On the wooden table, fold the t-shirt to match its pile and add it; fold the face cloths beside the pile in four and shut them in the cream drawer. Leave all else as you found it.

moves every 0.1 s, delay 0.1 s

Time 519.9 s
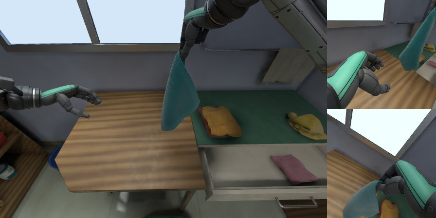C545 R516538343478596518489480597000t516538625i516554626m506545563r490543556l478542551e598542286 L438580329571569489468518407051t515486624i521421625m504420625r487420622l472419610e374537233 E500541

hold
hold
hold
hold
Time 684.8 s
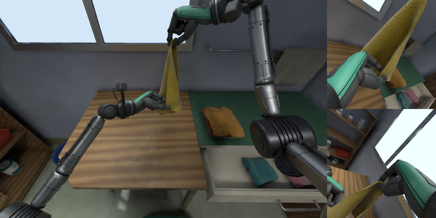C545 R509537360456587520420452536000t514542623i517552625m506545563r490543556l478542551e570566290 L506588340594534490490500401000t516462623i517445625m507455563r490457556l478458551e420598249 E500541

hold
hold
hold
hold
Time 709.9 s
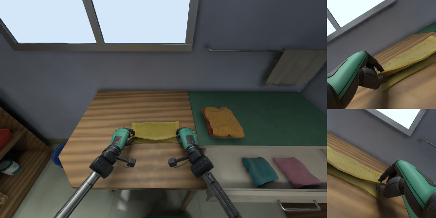C544 R520641341477579556496441581000t515536624i516558626m506544572r490540563l479539558e568606218 L464641340524580556496558419000t515464624i516442625m507457572r490459564l479461558e419602217 E500541

Rt501500500r500500502l500500501 Lt500501500
Rt500502500i500499500 Lt500499500i500501500
hold
Rt500498500i500502500 Lt500502500i499498500
hold
Rt500497500
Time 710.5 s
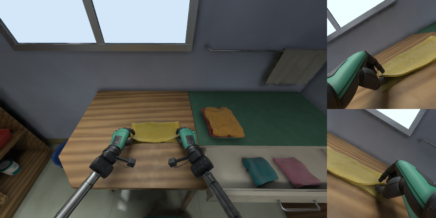C544 R520641341477579556496441581003t515534624i516560625m506544574r490540566l479539560e568606218 L464641340524580556496558419003t515466624i516440625m507457574r490459566l479461559e419602217 E500541

hold
Rt500498500i500502500 Lt500501500i500498500
Rt500499500 L500500499t500501500
R500500499
R500499498 L500500498
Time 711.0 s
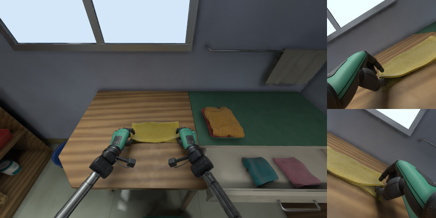C544 R520641341477579556496441581008t515530624i516563625m506544574r490540566l479539560e568606218 L464641340524580556496558419008t515469624i516437625m507457574r490459566l479461559e419602217 E500541

R500499497t500497500i499503500 L500499497t500503500i499497500
R501499495 L500499495
R501499494t500497500i499503500 L499499494t500503500i499497500
R501499494i500502500 L499498494i500498500
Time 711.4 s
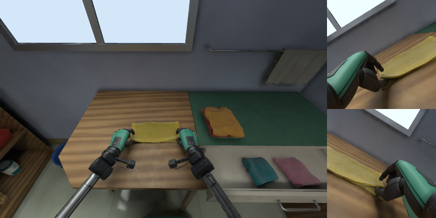C544 R521641339477579556496441581011t515528624i515565625m506544574r490540566l479539560e568606217 L463641338524580556496558419011t515472624i515435625m507457574r490459566l479461559e419601215 E500541

R501498494t500499500 L499498494t500502500
R502498493e507498495 L498498493
R502498492t500499500i500501500e507498495 L498497492i500499500
R502497492e504498493 L498497492
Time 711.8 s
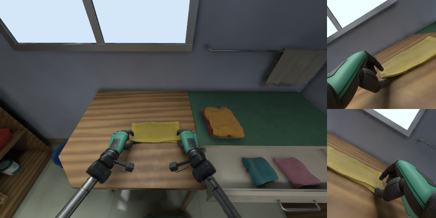C544 R521640336477579556495441581013t515527624i515567625m506544574r490540566l479539560e570606214 L463640336524580556496558419014t515473624i515433625m507457574r490459566l479461559e418601213 E500541

R502497491t500499500i500501500 L498497491t501501500i500499500
R502496491t500499500 L498496491
R502496492 L498497492t500501500
R502497493 L499497494
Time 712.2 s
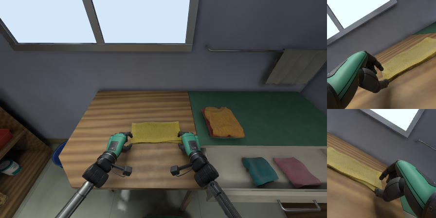C544 R522638333477579557496441581014t515526624i515567625m506544574r490540566l479539560e571605211 L462639332524580556496558419015t515474624i515433625m507457574r490459566l479461559e417599209 E500541

R501499495 L499498495
hold
hold
hold
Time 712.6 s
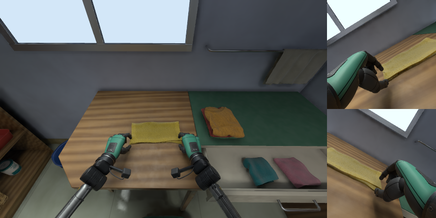C544 R522638331477579556495441581015t515526624i515567625m506544574r490540566l479539560e572604209 L461638330524580556496558419015t515474624i515433625m507457574r490459566l479461559e417599207 E500541

R503492498498499500500t500498500i499502500 L498494499498503501500t500502500i500498500
R506485496497497499500t500497500i499503500 L495487497495506502500t500503500i500496500
R508479494496495498500 L493481496493509503500t500504500i500495500
R510475494495495498500i500502500 L492479495491511504500i500497500
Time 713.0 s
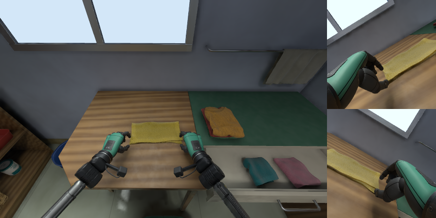C544 R524634330476581554493444582018t515524624i515569625m506544574r490540566l479539560e578603210 L460635329525583550490554417019t515476624i515430625m507457574r490459566l479461559e409595210 E500541

R511474496495494497500t500498500i500502500 L492479497491512505500t500505500i500496500
R512475499495494497500i500502500 L492479500491512505500t500503500
R512476500495494497500t500497500i500502500 L492479502492513505500t500505500i500496500
R512476501496494497500i500502500 L492480503494514505500t500502500
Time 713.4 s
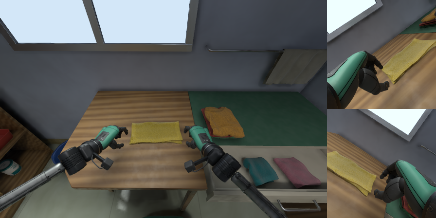C544 R529623328476586546483450585021t514522624i515572625m506544574r490540566l479539560e596596218 L457626327526590535471542414025t515481624i515425625m507457574r490459566l479461559e386576224 E500541

R512476501496493497500i500502500 L492481504494514506500t500504500i500496500
R513476502496493498500t501498500i500502500 L492480506494513506500
R513476503496494498500i500502500 L492480508494513506500t501505500i500496500
R513477504497494497500t500498500i500502500 L493481509494513505500t501502500i500498500
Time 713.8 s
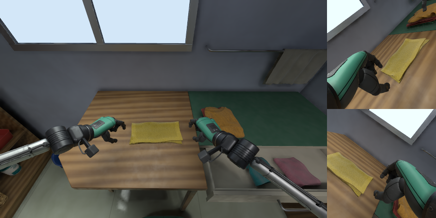C544 R534613328475589538473456586024t515520624i515574626m506544574r490540566l479539560e610585227 L453618329523595522451531418031t515485624i515421625m507457574r490459566l479461559e378556237 E500541

R513478506497493497500t500498500i500502500 L495481510494513505500t500504500i500496500
R512479507496494497500t500498500 L496482511495513505500t500502500i500498500
R510482507497495498500i500501500 L498486510496511504500t500504500i500496500
R508487505498496499500 L499490508497508502500
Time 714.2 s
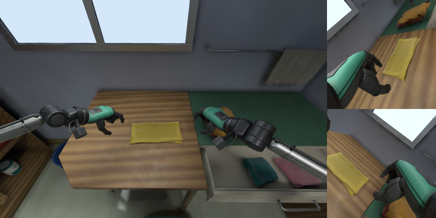C544 R539604331477592532464462585027t515518624i515576626m506544574r490540566l479539560e620572234 L451611333518598511434520427036t515488624i515418625m507457574r490459566l479461559e378551243 E500541

R505493503 L500494504498505501500t500502500
hold
L500500500
hold
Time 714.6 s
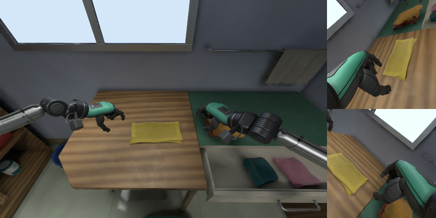C544 R541601332476592530461463584028t515517624i515577626m506544574r490540566l479539560e622567236 L451609334517598507430518431040t515491624i515416625m507457574r490459566l479461559e379552246 E500541

L500500500
Lt500502501i500497501m499500505r500501501
Lt500509501i502491501m499497521r500502512l501502505
Lt500516500i504483500m498477542r498491538l501500526
Lt500518498i505483498m498445544r497456553l497476546
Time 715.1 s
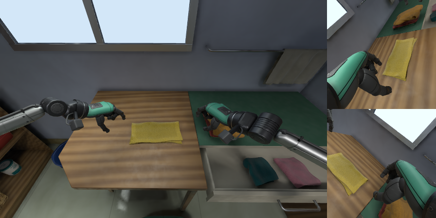C544 R541601332476592530462463584028t515517624i515577626m506544574r490540566l479539560e622567236 L451609334517598507430518431049t515496625i516409626m506456588r490462574l479462563e379553246 E500541

Lt500513498i504489498m499447529r496434541l492441539
Lm500462509r498450518l492442519
Lm500482500r501471500l496461498
Lr501489498l500484494
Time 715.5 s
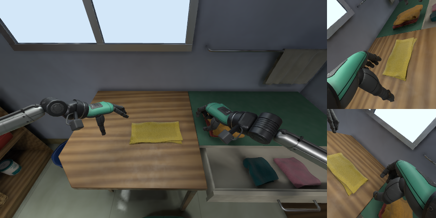C544 R541601332476592530462463584028t515517624i515577626m506544574r490540566l479539560e622567236 L451609334517598507430518431096t515512623i521396625m504400626r486402623l472407608e379553246 E500541

Ll500491496
hold
L501500500t500499500i500501500m500501500r500501500l500499499
L506502503500503501500
L512505506500506502500t500497501i500502501m500503500r500503500l500501500
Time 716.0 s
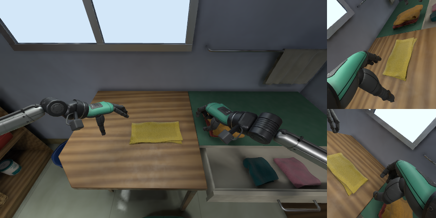C544 R541601332476592530462463584028t515517624i515577626m506544574r490540566l479539560e622567236 L451609334517598507430518431096t515512623i521396625m504394625r487393622l472397603e379553246 E500541

L518507509500509502500m500503500r500503500
L522509511500511502500t500496501r500502500l499500500e514514523
L523510511500512503500t500494501r500503500
L523511510500512503500t500488502i500503501m500502500r500505500l499500500
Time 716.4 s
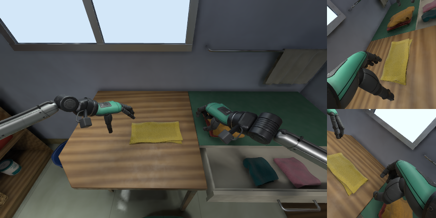C544 R541601332476592530462463584028t515517624i515577626m506544574r490540566l479539560e622567236 L458612338516599505421515440096t515509624i521398625m504397625r487397622l473402605e384558254 E500541

L524511509500512503500t500498500i500504500m500505500r500504500
L524511509500511503500t500492501i500504501m500503500r500504500l500501500
L523511509500511503500t500502499i500499499m500502500r500501500
L523512509500512502500t500499499i500502499m500505500r500504500l500501500
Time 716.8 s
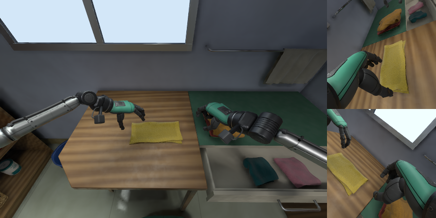C545 R541601332476592530462463584028t515517624i515577626m506544574r490540566l479539560e622567236 L468617342511599502411511455085t515501625i521402626m504401625r487402622l472404607e392564264 E500541

L523512508501511502500
L524512508501511502500t500498500i500504500m500505500r500504500l499499500
L525512508501510503500t500495500m500501500
L526513508500509503500t500488501i500505501m500503500r500503500l499499500
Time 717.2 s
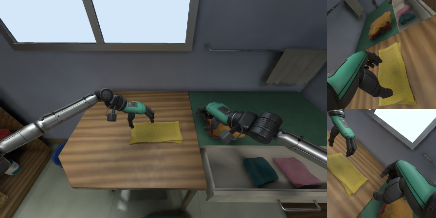C545 R541601332476592530462463584028t515517624i515577626m506544574r490540566l479539560e622567236 L478622346508600501405508471080t515500624i521404625m504406625r487406622l473408608e403568273 E500541

L527513508500509502500t499499500i500502500r500501500
L526514507501509502500t500498500m500502500r500503500
L522515506501509502500t500491500i500505500m500503500l500501500
L518516504501509502500t500501500i500503500
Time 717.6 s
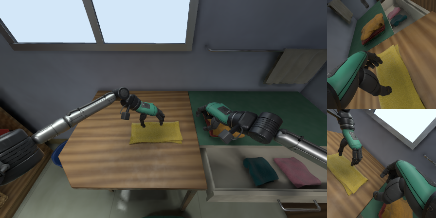C545 R541601332476592530462463584028t515517624i515577626m506544574r490540566l479539560e622567236 L489628349505600500401505485072t515495625i521408626m504408625r487408622l472407608e416571280 E500541

L512519502501507501500t500498500i500502500
L506522501500504501500t500507499l501501501
L503520500l501502501e511502502
L501515500
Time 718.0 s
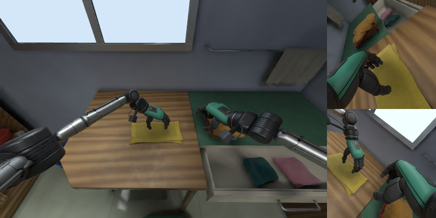C545 R541601332476592530462463584028t515517624i515577626m506544574r490540566l479539560e622567236 L495637350503600500400503496067t515492625i521411626m504410625r487410622l472408608e426573284 E500541

L500508500501500500500l500499500
hold
hold
hold
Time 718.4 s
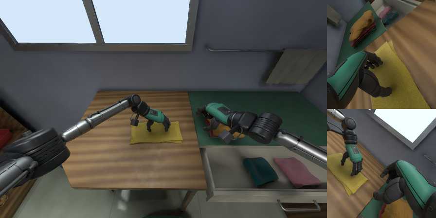C544 R541601332476592530462463584028t515517624i515577626m506544574r490540566l479539560e622567236 L495641350502600500400502496071t515496624i521411626m504410625r487410622l473409609e427573284 E500541

hold
L500501500
L500503500
L500504500
L500504500
L500504499
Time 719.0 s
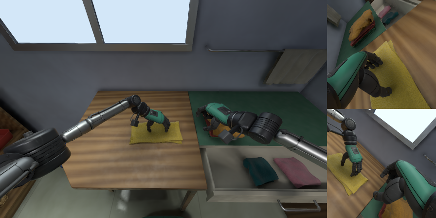C544 R541601332476592530462463584028t515517624i515577626m506544574r490540566l479539560e622567236 L495642351502600500400502496071t515496624i521411626m504410625r487410622l473409609e428574284 E500541

L500504499
L500505500
hold
L500504499t500499501
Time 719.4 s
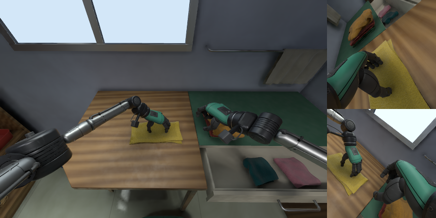C544 R541601332476592530462463584028t515517624i515577626m506544574r490540566l479539560e622567237 L495644351503600500400503496071t515497624i521411626m504411625r487410622l473409609e429574284 E500541

hold
Lt500498501
Lt500496500i501501499m500502500r500502500l500502501
L498505500t500494500i500502500r500506500l500505501
L497505500t501480499i500509500m500506500
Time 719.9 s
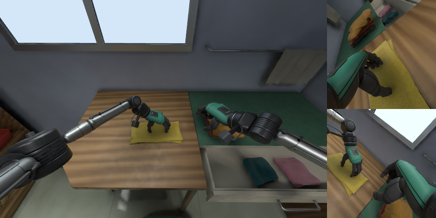C544 R541601332476592530462463584028t515517624i515577626m506544574r490540566l479539560e622567237 L495643351502600501400502496071t515497625i521411626m504411625r487410622l473409609e429574284 E500541

L496504499t502465495i500517499m500510499r500506500l500504500
L496504499t502461492i500520498m500512498r500505500l500503500
L496504499t502470492i500519497m500514498r500508500l500508500
L496504499t501487496m500511499r500509500l499507500
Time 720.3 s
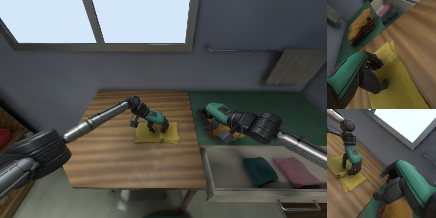C544 R541601332476592530462463584028t515517624i515577626m506544574r490540566l479539560e622567237 L494644351502600501400502496040t516475623i521422625m504419624r488417622l473415610e428574284 E500541

L496503499t500502502i500504500m500505501r500505500l499504500
L496503499t499515505i500498501m500500502r500502500l500502500
L495503499t498525506i500491502m500494502r500497500l501498500
L495504499t498520504i500495501m500498501r500501500l501502500
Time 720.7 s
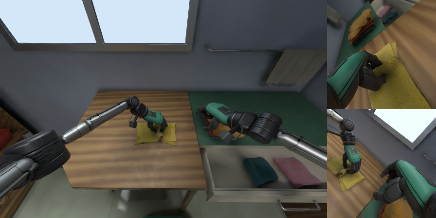C544 R541601332476592530462463584028t515517624i515577626m506544574r490540566l479539560e622567237 L493644351503600501400503496017t517461620i521431624m504428624r488425622l472422610e427575283 E500541

L495504499t498518502i500494501m500498501r500500499l500500499
L495505499t499511502i501498501m500501501r500503500l500503500
L495505499m500502501l500502500
L494505499t501495500i500503500m500502500r500505500l500504500
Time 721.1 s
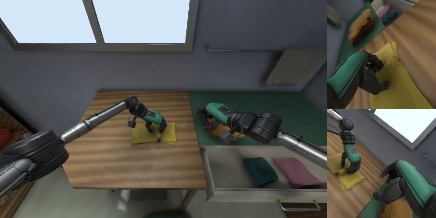C544 R541601332476592530462463584028t515517624i515577626m506544574r490540566l479539560e622567237 L492643351503600501400503496041t515480624i521426625m504424625r488425621l473423609e426575283 E500541

L494506499t502480496i500510498m500505498r500505500l500505500
L494506499t503468490i499517496m500509497r500505500l500505500
L495505499t504465486i499519494m500510497r500504500
L496504499t503475489i499516495m500509498r500504500l500504500
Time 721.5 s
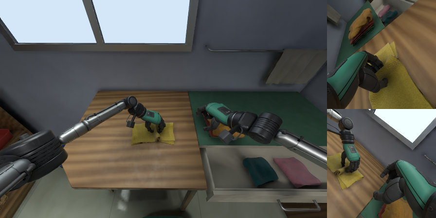C544 R541601332476592530462463584028t515517624i515577626m506544574r490540566l479539560e622567237 L491644351503600501400503496019t516465622i521433624m504430624r488430622l472428609e426575283 E500541

L496504499t502482492i500515496m500508499r500504500l500504500
L496504499t502482492l500504500
L495505499t502481491i500516495m500508498r500503500l500504500
L494505499t502480490i499518494m500509498r500503500l500504500
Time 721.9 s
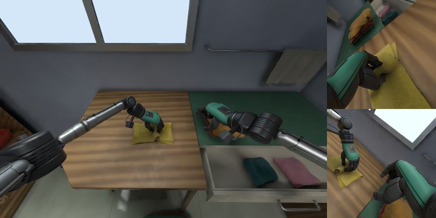C544 R541601332476592530462463584028t515517624i515577626m506544574r490540566l479539560e622567237 L490644351503600501400503496008t516457620i521436624m504434624r488435621l472433609e425575283 E500541

L494505499t502479490m500509498r500503500
L494505500
L494506500i500519494m501509497r500502500l500501500
L494505500t503478489m501510497r500503500l500502500
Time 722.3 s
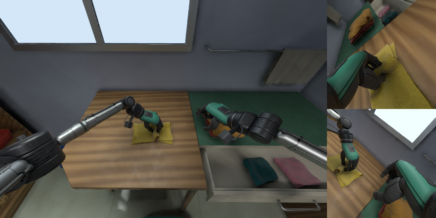C544 R541601332476592530462463584028t515517624i515577626m506544574r490540566l479539560e622567237 L489644351503600501400503496007t516457620i520435625m504435624r488438621l472437609e424575282 E500541

hold
Li500520493m500510497
L496506499r500502500l500501500
Lt502477488i499520493
Lt502477488
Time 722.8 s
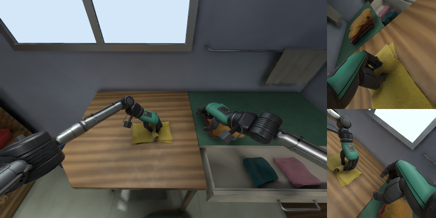C544 R541601332476592530462463584028t515517624i515577626m506544574r490540566l479539560e622567237 L488644351503600501400503496006t517457621i522436625m504436625r488440622l472439609e424575282 E500541

Lm500510497
Lr500502500
Li499521493l500501500
L499500501500500500500m501510496
L498498500
L497495500499500501500t503475487m501511496r500502499
L498488499i500521492l501501500
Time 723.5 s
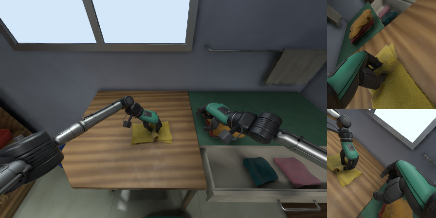C544 R541601332476592530462463584028t515517624i515577626m506544574r490540566l479539560e622567236 L488643350504600501400504496006t517458621i520437626m504437625r487441622l472440609e423575282 E500541

L499481499
L500478499t503474487i499521492r500502500
L500478499l500501500
L500478499i498521492m500511496
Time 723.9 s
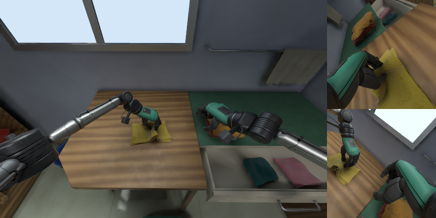C544 R541601332476592530462463584028t515517624i515577626m506544574r490540566l479539560e622567236 L487636350503600500400503496006t518458621i522437626m504437625r487442622l473441609e420572282 E500541

L500479498499500500500
L500479496499500499500t503474486i499522492r500502500l500501500
L500479495t503473486
L500479494i499522491m501511495
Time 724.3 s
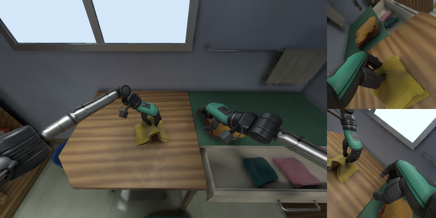C545 R541601332476592530462463584028t515517624i515577626m506544574r490540566l479539560e622567236 L487627349503600500400503496005t517458622i521437626m504438626r487443622l473442609e417570282 E500541

L500479494i499523491r500502499e489491499
L500479493500500499500m501512495l500501500
L500480492
L500481491500500499500t503472485
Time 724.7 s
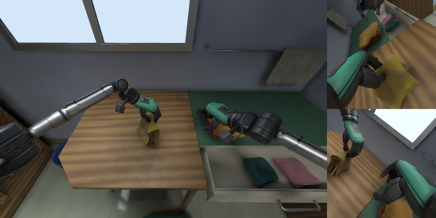C545 R541601332476592530462463584028t515517624i515577626m506544574r490540566l479539560e622567236 L487618346504600500400504496005t516458622i520437626m504438626r487444622l472443609e412567281 E500541

L499482491500500498500
L500485491
L500490493
L500495496
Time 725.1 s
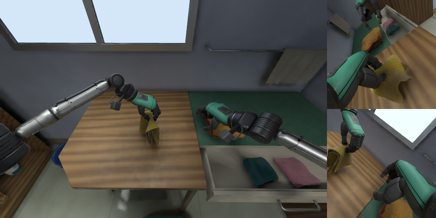C545 R541601332476592530462463584028t515517624i515577626m506544574r490540566l479539560e622567236 L487611342506600500400506496005t516457622i519437626m504438626r487444622l472444609e408565279 E500541

hold
hold
hold
L500499500
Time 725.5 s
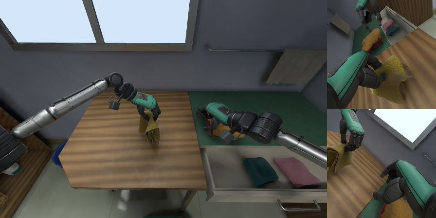C545 R541601332476592530462463584028t515517624i515577626m506544574r490540566l479539560e622567236 L487609341506600500400506496005t516457622i519437626m504438626r487444622l472444609e408565279 E500541

hold
hold
hold
L500500500
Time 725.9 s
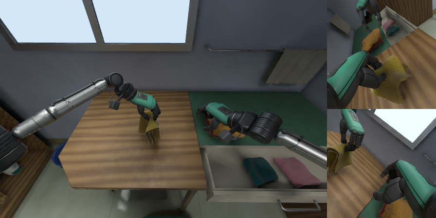C545 R541601332476592530462463584028t515517624i515577626m506544574r490540566l479539560e622567236 L487609341506600500400506496005t516457622i519437626m504438626r487444622l472444609e408565279 E500541

hold
hold
hold
hold
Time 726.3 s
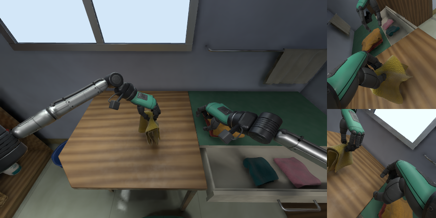C545 R541601332476592530462463584028t515517624i515577626m506544574r490540566l479539560e622567236 L487609341506600500400506496005t516457622i519437626m504438626r487444622l472444609e408565279 E500541

hold
hold
hold
hold
